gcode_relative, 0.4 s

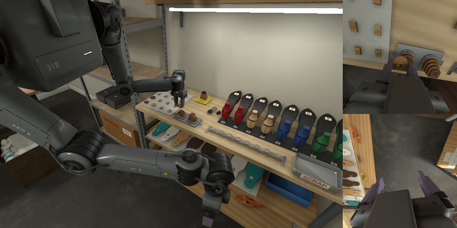R 584 -90 115, 0 0 -100, 0 -100 0, 94. L 263 516 91, 0 1 -100, 96 -27 0, 40. Base. Camera 577 -374 699, -32 75 -59, 93 36 -4

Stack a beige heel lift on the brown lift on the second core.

T2 G91 G1 X18.7 Y-23.6 Z-4.1 A0.0 B0.0 C0.0 S0.5
